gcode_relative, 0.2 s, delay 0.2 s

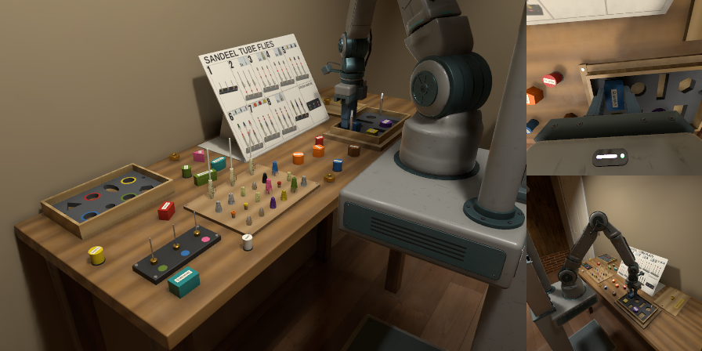R 386 -268 43, 1 0 -100, -3 -100 0, 32. Base. Camera -131 835 480, 54 -71 -46, -80 -60 -3

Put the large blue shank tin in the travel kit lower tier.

G91 G1 X0.1 Y0.1 Z-4.5 A0.0 B0.0 C0.0 S0.2
